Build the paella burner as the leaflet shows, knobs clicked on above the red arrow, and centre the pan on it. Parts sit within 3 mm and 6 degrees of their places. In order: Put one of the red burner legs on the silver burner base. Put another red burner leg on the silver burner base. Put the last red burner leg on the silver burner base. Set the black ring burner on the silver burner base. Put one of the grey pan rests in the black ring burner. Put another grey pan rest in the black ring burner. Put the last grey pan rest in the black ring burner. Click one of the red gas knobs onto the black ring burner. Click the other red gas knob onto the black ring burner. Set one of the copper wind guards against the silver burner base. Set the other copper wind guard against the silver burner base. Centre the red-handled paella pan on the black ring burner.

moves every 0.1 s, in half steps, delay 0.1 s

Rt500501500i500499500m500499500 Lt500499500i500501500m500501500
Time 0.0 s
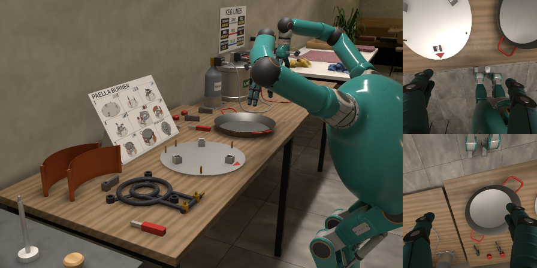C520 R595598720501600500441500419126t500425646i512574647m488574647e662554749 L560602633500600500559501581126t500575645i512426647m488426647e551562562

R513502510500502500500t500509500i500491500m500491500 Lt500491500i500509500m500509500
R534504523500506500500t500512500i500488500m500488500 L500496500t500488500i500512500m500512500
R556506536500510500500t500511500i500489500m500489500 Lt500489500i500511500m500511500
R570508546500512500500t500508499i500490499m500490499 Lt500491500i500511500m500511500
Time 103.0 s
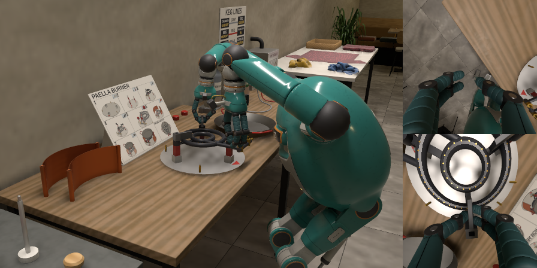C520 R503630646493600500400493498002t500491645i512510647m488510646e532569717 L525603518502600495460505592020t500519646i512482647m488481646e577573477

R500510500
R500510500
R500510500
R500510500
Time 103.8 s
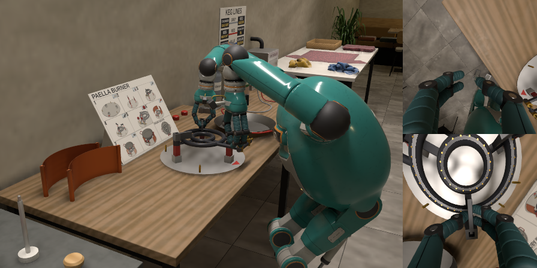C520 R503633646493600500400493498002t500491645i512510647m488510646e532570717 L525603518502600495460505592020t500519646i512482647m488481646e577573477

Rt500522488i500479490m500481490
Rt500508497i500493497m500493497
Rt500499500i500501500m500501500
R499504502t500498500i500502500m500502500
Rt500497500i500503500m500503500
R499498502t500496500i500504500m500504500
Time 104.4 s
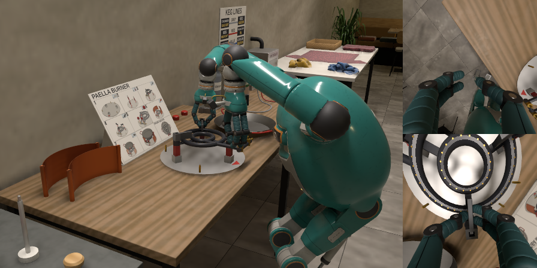C520 R503633646493600500400493498006t500489645i512512647m488512646e532570717 L525604518502600495460505592020t500519646i512482647m488481646e577573477

R496474500t500491500i500509499m500508500
R493448501500504500500i500507499m500506500
R497428518500516500500e522472509
R502418542500526500500e538470524
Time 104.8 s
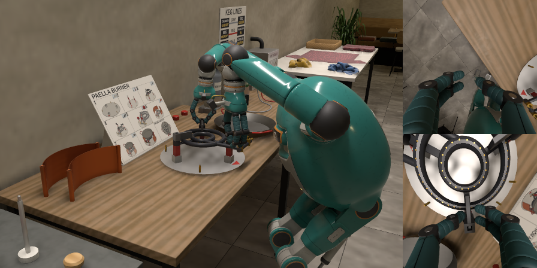C520 R502628647493600500400493499019t500482645i512518647m488518646e532569717 L525603518502600495460505592020t500519646i512482647m488481646e577573477

R509428567499532497500e549482540
R510444586499536497500
R507462598499536497500
R507474604501536498500
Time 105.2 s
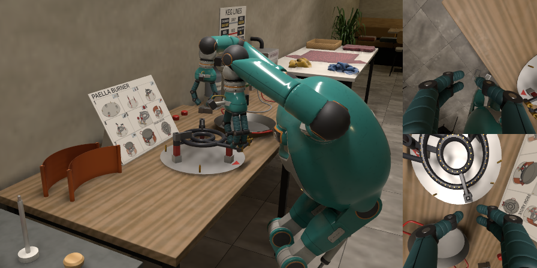C520 R504612661494600501403494523023t500480645i512520646m488519646e543565725 L525603518502600495460505592020t500519646i512482647m488481646e577573477

R506484611501538498500i500499500
R504492610501538498500
R504498610499538497500
R504500610501536498500
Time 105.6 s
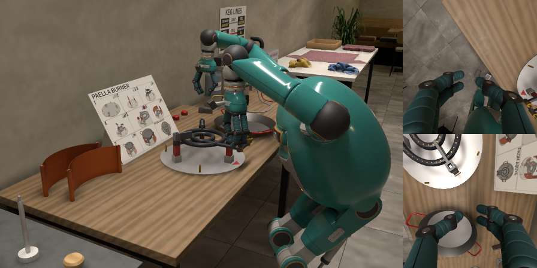C520 R505608685495600502413495550023t500479645i512520646m488519646e557569736 L525603518502600495460505592020t500519646i512482647m488481646e577573477

R504500610501536498500
R505502608501536498500
R504502610500538500500
R504500610500538500500
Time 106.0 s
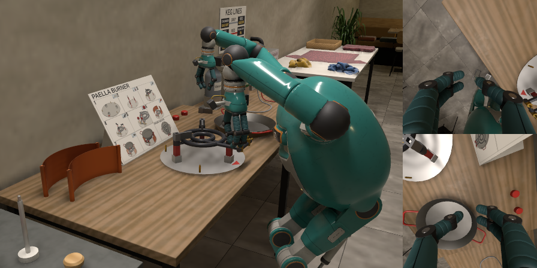C520 R506608709498600503431496572023t500479645i512519646m488519646e569575743 L525603518502600495460505592020t500519646i512482647m488481646e577573477

R504500610501536498500
R504502610500536500500
R504504612500538500500
R504508610501538498500
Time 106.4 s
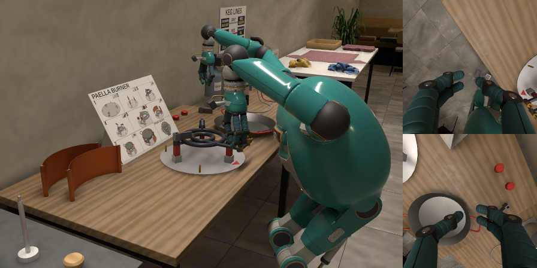C520 R507608734499600502454498589023t500479645i512519646m488519646e577577745 L525604518502600495460505592020t500519646i512482647m488481646e577573477

R505518608500536500500
R506530606500538500500
R505548597500538500500
R502566583500536500500e500512504
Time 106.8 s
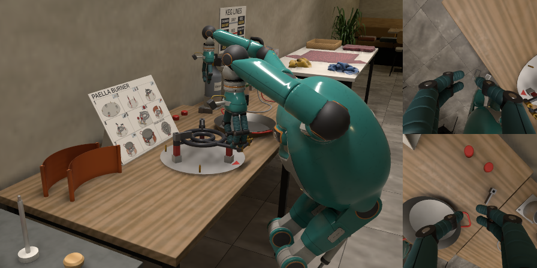C520 R509612757500600501482499598023t500479645i512519646m488519646e579578746 L525603518502600495460505592020t500519646i512482647m488481646e577573477

R501584565500538500500
R499594545502536501500
R502594527502534501500
R501586513499530502500
